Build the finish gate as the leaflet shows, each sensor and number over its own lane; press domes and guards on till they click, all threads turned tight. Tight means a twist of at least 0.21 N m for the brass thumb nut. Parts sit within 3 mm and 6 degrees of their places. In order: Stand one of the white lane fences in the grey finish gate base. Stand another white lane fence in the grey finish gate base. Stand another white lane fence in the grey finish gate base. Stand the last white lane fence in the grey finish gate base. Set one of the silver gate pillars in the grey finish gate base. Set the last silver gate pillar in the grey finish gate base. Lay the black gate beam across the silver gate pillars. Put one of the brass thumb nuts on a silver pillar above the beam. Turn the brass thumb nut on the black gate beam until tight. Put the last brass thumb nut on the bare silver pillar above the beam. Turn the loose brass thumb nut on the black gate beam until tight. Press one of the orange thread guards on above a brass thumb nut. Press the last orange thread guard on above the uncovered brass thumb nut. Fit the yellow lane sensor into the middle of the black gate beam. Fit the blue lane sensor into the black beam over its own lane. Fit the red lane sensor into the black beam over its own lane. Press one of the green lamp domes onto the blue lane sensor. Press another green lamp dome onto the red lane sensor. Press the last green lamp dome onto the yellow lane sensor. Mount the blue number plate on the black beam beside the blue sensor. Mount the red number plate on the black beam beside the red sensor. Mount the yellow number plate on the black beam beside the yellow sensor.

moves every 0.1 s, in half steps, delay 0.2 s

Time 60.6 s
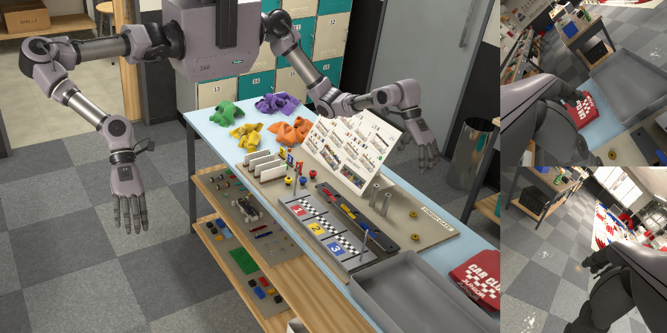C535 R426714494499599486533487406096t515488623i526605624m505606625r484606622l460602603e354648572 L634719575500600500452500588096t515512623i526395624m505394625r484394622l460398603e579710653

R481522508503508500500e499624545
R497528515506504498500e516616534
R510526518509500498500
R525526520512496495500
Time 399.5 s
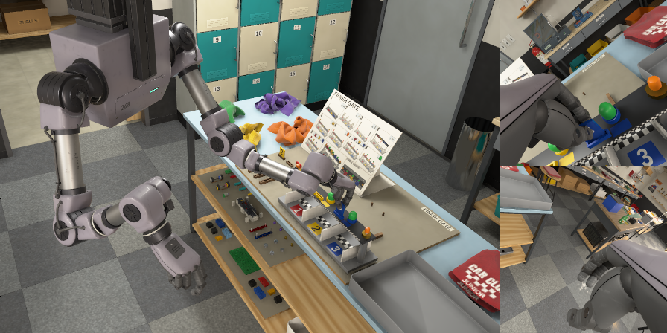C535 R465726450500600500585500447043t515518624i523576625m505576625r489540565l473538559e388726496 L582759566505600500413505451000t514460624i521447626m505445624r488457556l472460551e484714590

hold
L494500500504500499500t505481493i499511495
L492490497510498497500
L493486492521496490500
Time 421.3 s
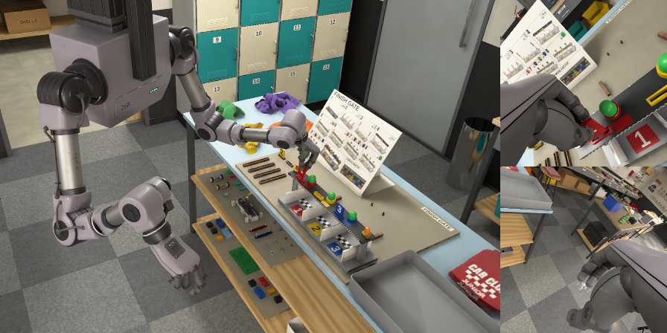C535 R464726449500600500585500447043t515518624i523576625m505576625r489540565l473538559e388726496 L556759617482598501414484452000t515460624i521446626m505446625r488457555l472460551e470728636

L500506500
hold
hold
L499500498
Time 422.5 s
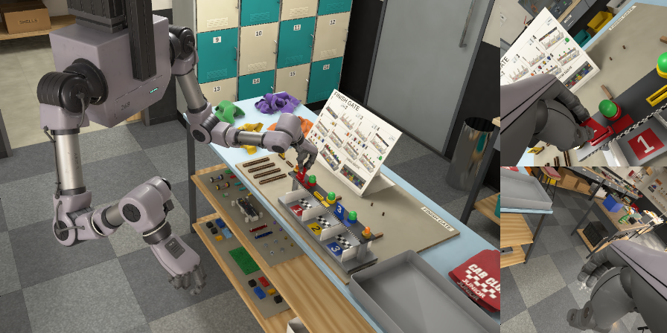C535 R464726449500600500585500447043t515518624i523576625m505576625r489540565l473538559e388726496 L555759616489599504413493452000t515460624i521446625m505446625r488457555l472460551e466729634

L499500498
L499502498
hold
L500504500
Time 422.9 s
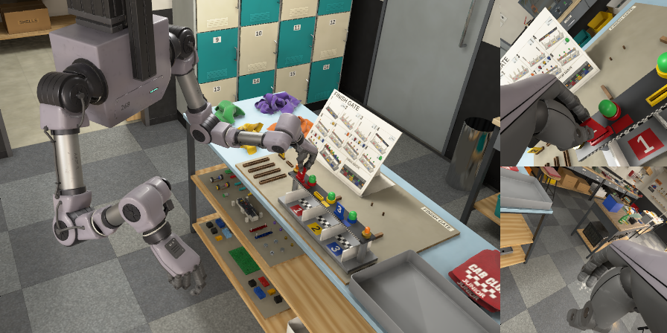C535 R464726449500600500585500447043t515518624i523576625m505576625r489540565l473538559e388726496 L555759616489599504413493452000t515460624i521446625m505446625r488457555l472460551e466729634

L500506500
L500508500
hold
hold
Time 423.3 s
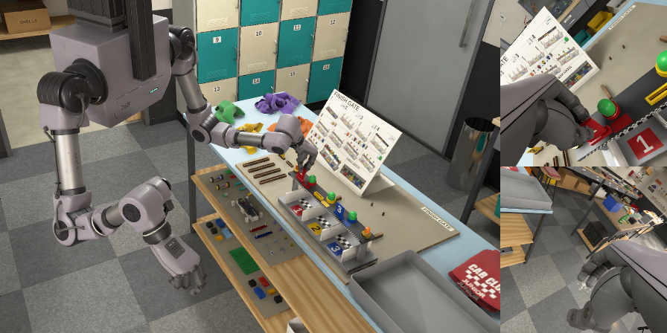C535 R464726449500600500585500447043t515518624i523576625m505576625r489540565l473538559e388726496 L555760616489599504413493452000t515460624i521446625m505446625r488457555l472460551e466729634

hold
L497500497504504499500
L498500494506506498500
L496502495503504492500
L493502501500502484500
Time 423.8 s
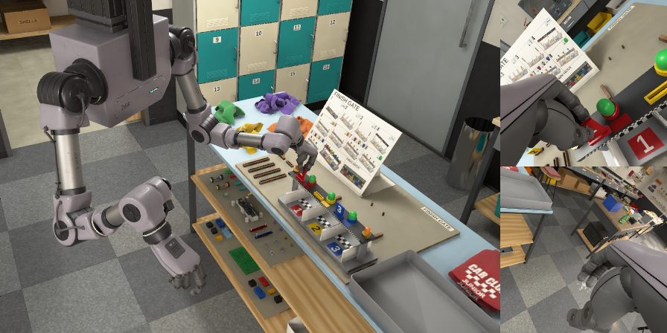C535 R464726449500600500585500447043t515518624i523576625m505576625r489540565l473538559e388726496 L555760616490599507412494454000t515460624i521446625m505446625r488457555l472460551e465730633

L490504503496502480500
L490506503493500480500
L494504502495500488500
hold
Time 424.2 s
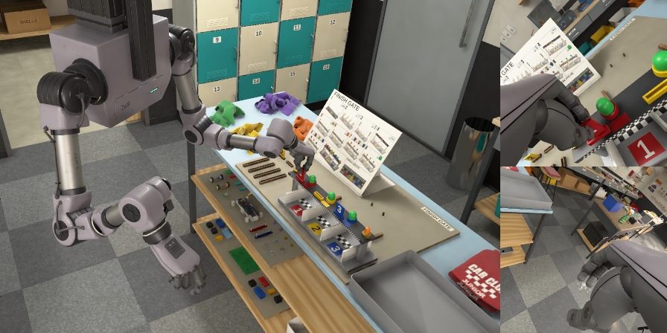C535 R464726449500600500585500447043t515518624i523576625m505576625r489540565l473538559e388726496 L554761616503600505411505455000t515460624i521446625m505446625r488457555l472460551e457731636

hold
L500504500
L500508500
hold
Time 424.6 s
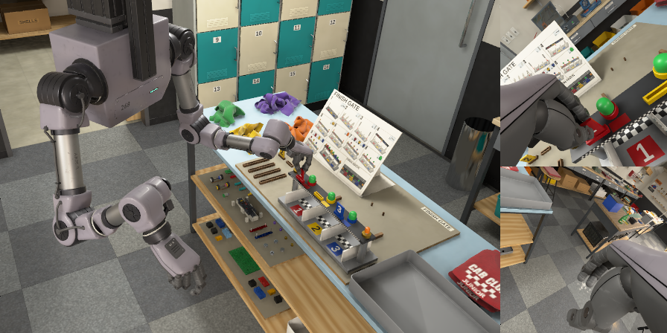C535 R464726449500600500585500447043t515518624i523576625m505576625r489540565l473538559e388726496 L554761616505600504411506455000t515460624i521446625m505446625r488457555l472460551e456731636

L500502500
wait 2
Lt501491497i500506498m500504498
Lt500501500i500501500m500501500
Li500499500m500499500
hold
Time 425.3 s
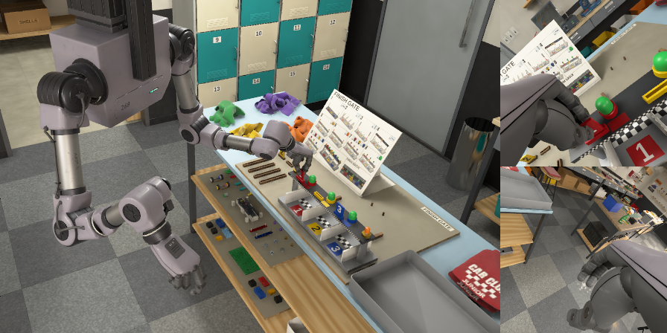C535 R464726449500600500585500447043t515518624i523576625m505576625r489540565l473538559e388726496 L554762616505600504411506455000t515461625i521446626m505445625r488457555l472460551e456731636

Lt500500499i500499500m500499500
Lt500501500i500499500m500498500
Lt500505500i501495500m500494500
Lt500509500i501492499m500492500r500502505l500501504
Lt500507500m500494500r500501505l501503505
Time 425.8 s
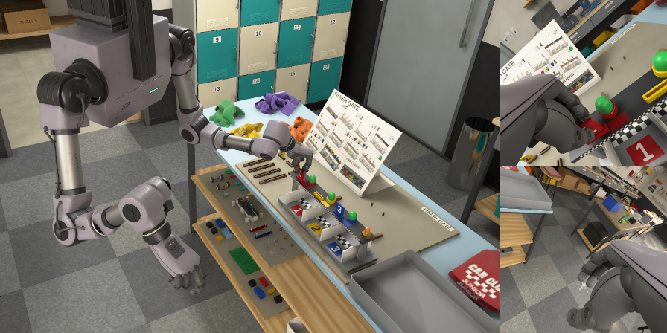C535 R464726449500600500585500447043t515518624i523576625m505576625r489540565l473538559e388726496 L554762616505600504411506455004t515462624i521444626m505443625r488457555l472460551e456731636

Li500496500m500498500r500501505l501502506
Lr500501505l500501504
Lr500501505l500500503
L500484500r500501504l500500502
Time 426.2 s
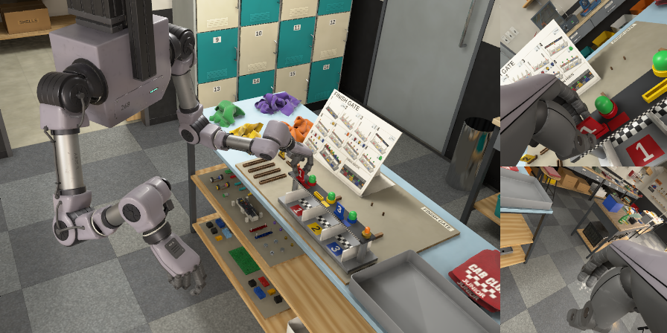C535 R464726449500600500585500447043t515518624i523576625m505576625r489540565l473538559e388726496 L554762616505600504411506455019t515470624i522436625m505437625r488458561l473462557e456731636

L500452500
L499442517
L498462549
L494494582
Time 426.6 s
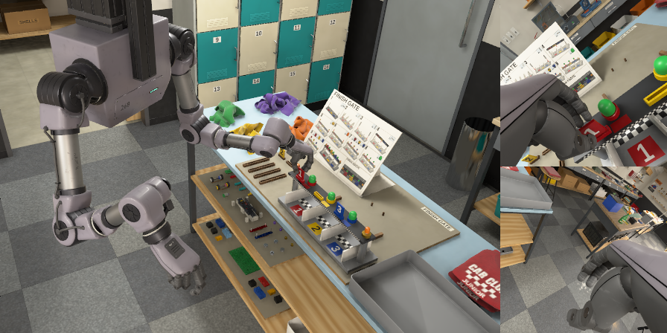C535 R464726449500600500585500447043t515518624i523576625m505576625r489540565l473538559e388726496 L554755616505600504411506455019t515470624i522436625m505437625r489460566l473462559e458730638

L492522602498498501500
L490540611497498503500
L490544614
L492542613498500501500
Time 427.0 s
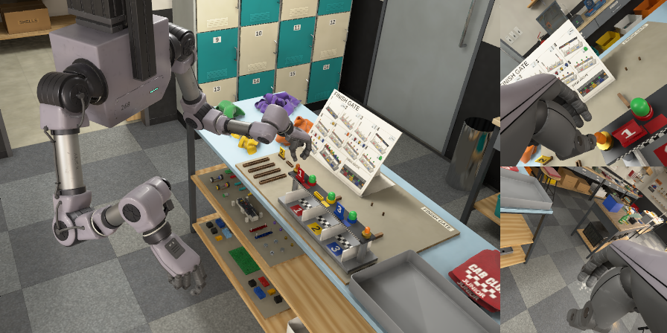C535 R464726449500600500585500447043t515518624i523576625m505576625r489540565l473538559e388726496 L552756634504600503411505454019t515470624i522436625m505437625r489460566l473462559e458720667

L490544614498498501500
L492544613497498503500
L490544611
L490542611498500501500
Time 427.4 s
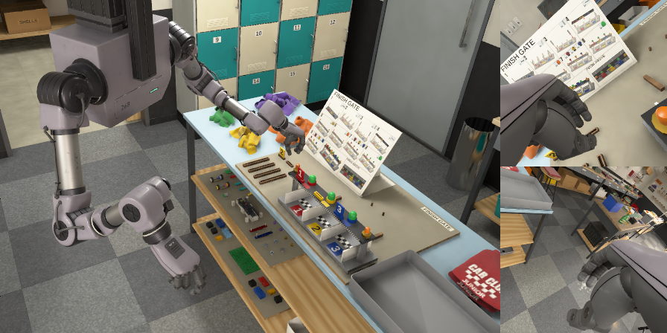C535 R464726449500600500585500447043t515518624i523576625m505576625r489540565l473538559e388726496 L550766659503600502412503453019t515470624i522436625m505437625r489460566l473462559e459698692

L490544611498500501500
L490546614498498501500
L490544614498498501500
L491544600
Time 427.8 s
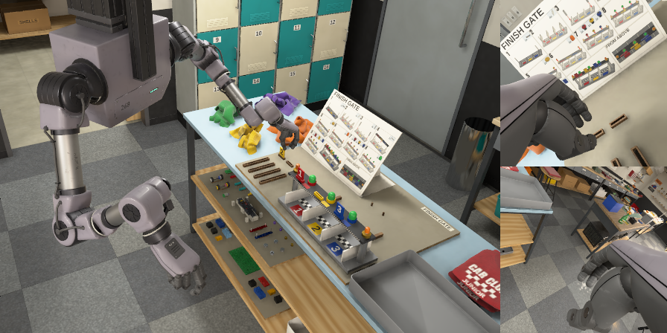C535 R464726449500600500585500447043t515518624i523576625m505576625r489540565l473538559e388726496 L547777686501600501412501453019t515470624i522436625m505437625r489460566l473462559e461684701

L494544576498500501500
L496534541
L497518518
hold
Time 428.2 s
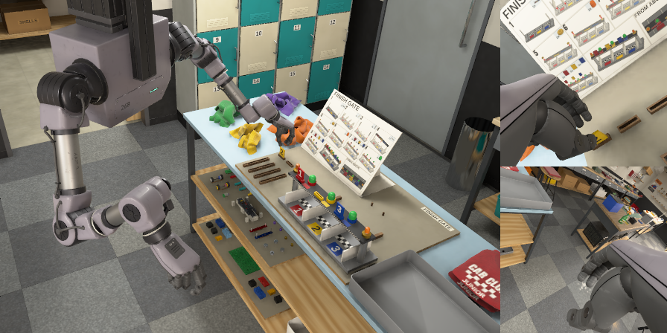C535 R464726449500600500585500447043t515518624i523576625m505576625r489540565l473538559e388726496 L546785702500600499412499453019t515470624i522436625m505437625r489460566l473462559e459688699

hold
hold
L500516500
L500532500
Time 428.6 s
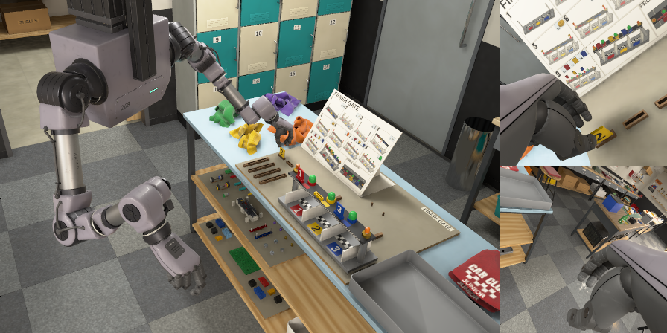C535 R464726449500600500585500447043t515518624i523576625m505576625r489540565l473538559e388726496 L546786703500600499412500452019t515470624i522436625m505437625r489460566l473462559e458689699

L499540498
L502538499
L502524499
hold
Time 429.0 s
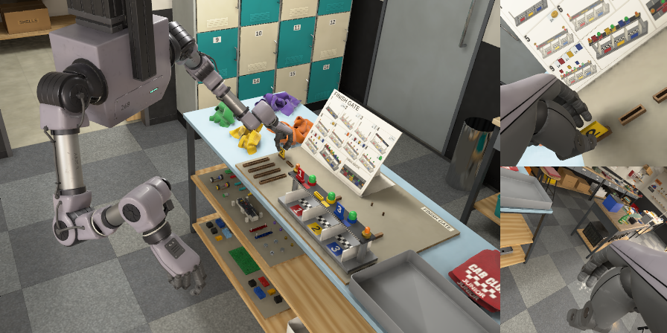C535 R464726449500600500585500447043t515518624i523576625m505576625r489540565l473538559e388726496 L546794703500600499412500453019t515470624i522436625m505437625r489460566l473462559e457698693

L500500503503500500500
hold
hold
Lt500498500i500502500m500501500
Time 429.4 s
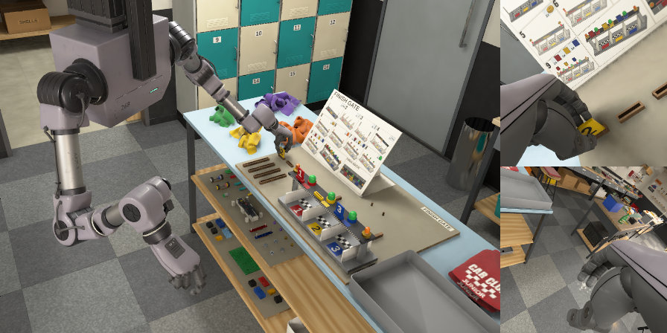C535 R464726449500600500585500447043t515518624i523576625m505576625r489540565l473538559e388726496 L546795703500600500412500452019t515470624i522436625m505437625r489460566l473462559e457700691

Lt500495500i500505500m500505500
Lt500495500i500505500
Lt500495500i499505500m500505500
Lt500495500i499505500m500505500
Lt500495500i499506500m500505500
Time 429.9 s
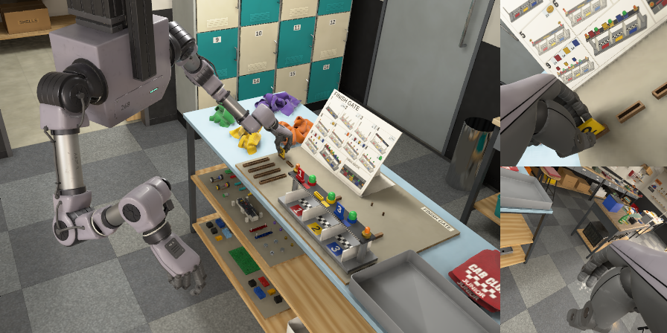C535 R464726449500600500585500447043t515518624i523576625m505576625r489540565l473538559e388726496 L546795703500600500412500452010t515466624i522441625m505441625r489460566l473462559e457700691

Lt500495500i499506500m500505500
Lt500499500i500503500m500501500
Lt501492497i500503498m500502498r500500499l500500499
Lt502486494i500506496m500505496r500500497l500500497
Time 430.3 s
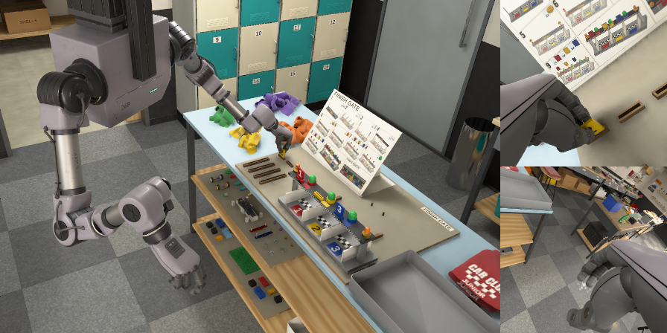C535 R464726449500600500585500447043t515518624i523576625m505576625r489540565l473538559e388726496 L546794703500600500412500452002t514462625i521446626m505446626r489460566l473462559e457700691

L500496500t502482493i499508496m500507496
L500480500t502484494r500500497l500500498
L500464500m500507497r500500497l500500498
L500458500l500500498
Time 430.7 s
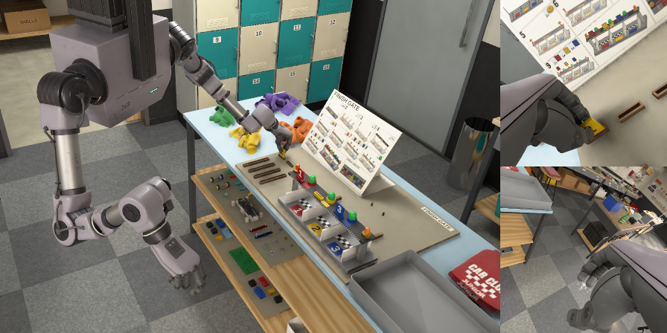C535 R464726449500600500585500447043t515518624i523576625m505576625r489540565l473538559e388726496 L546793703500600500412500452000t515460624i521446625m505446625r489460563l473462556e457698693

L500464500r500500497l500500498
L500478500
Lr500499497l500499498
hold
